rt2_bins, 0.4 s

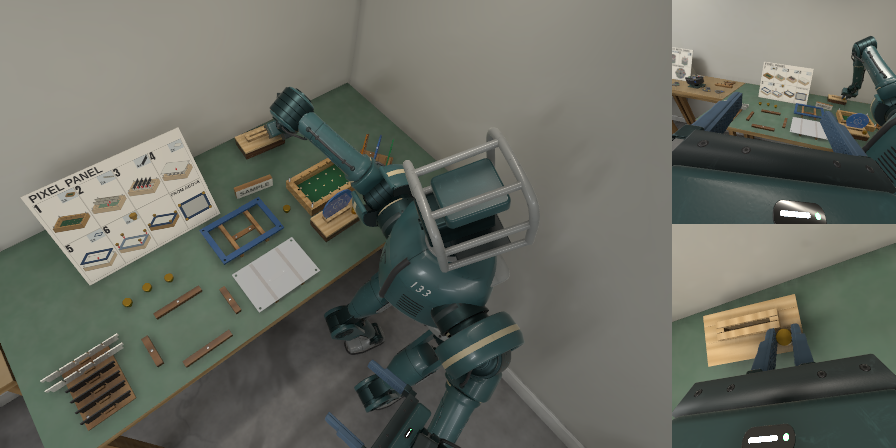R 172 -737 63, 9 -60 -80, -99 -15 0, 21. L 356 198 394, 42 -90 -7, -90 -41 -13, 110. Base. Camera 495 281 1157, -28 -45 -85, -91 41 8

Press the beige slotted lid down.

0 128 128 121 128 128 128 254 128 128 128 128 128 128 0 128 128 128
